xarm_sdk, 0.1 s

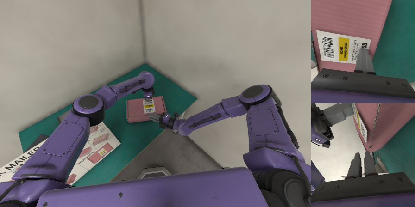R 463 -17 905, 52 82 -21, -25 -9 -96, 12. L 609 -4 888, 4 0 -100, 100 5 4, 0. Base. Head -6 55. Camera 120 -8 1531, 57 -6 -82, -10 -99 0
right.set_servo_cartesian([462.6, -17.0, 904.9, -102.4, 9.2, -34.5])
right.set_gripper_position(111)
left.set_servo_cartesian([608.5, -4.0, 887.6, 177.6, -0.1, 93.1])
left.set_gripper_position(0)
base.move(0.0, 0.0, 0.0)
head.move(-5.9, 54.9)

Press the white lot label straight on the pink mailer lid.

right.set_servo_cartesian([457.6, -15.2, 872.8, -108.4, 3.2, -36.1])
left.set_servo_cartesian([608.7, -3.6, 884.1, 177.7, -0.2, 93.1])
base.move(0.2, 0.0, 0.0)
